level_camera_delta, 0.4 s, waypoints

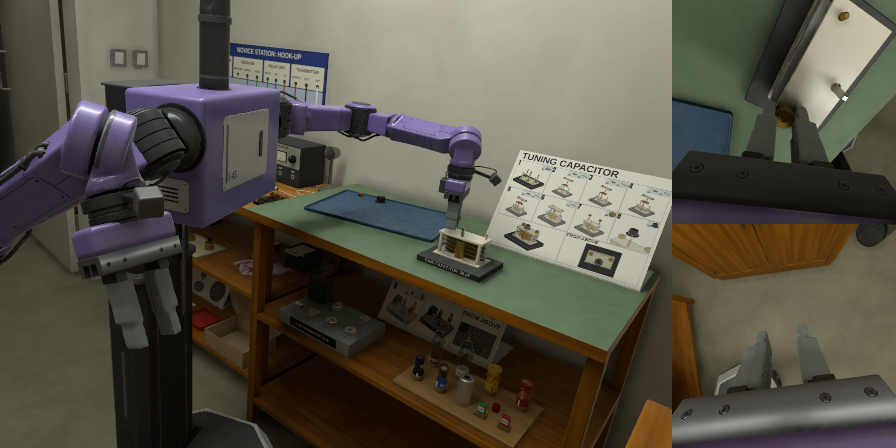R -174 311 497, 33 91 -26, -60 -1 -80, 31. L 345 412 1291, 0 100 0, -41 0 -91, 21. Base. Camera 511, 3 32 95, 100 -9 0

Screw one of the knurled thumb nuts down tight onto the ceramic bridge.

R500500500500500500500 L499499500500501500511 B500500500
